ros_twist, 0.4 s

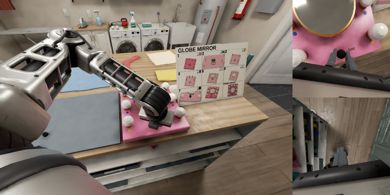R 271 -401 1012, 15 -9 -98, -50 -87 0, 0. L 370 125 957, 34 7 -94, 17 -98 -1, 27. Base. Head 28 43. Camera 113 39 1350, 65 34 -68, 47 -88 0

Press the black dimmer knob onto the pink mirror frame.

right_twist: {linear: {x: 0.000, y: 0.000, z: 0.000}, angular: {x: 0.00, y: 0.00, z: 0.00}}
right_gripper: {position: 0.000}
left_twist: {linear: {x: 0.000, y: 0.000, z: -0.016}, angular: {x: 0.00, y: 0.00, z: 0.00}}
left_gripper: {position: 0.017}
cmd_vel: {linear: {x: 0.000, y: 0.000}, angular: {z: 0.000}}
head: {pan: 0.00, tilt: 0.00}
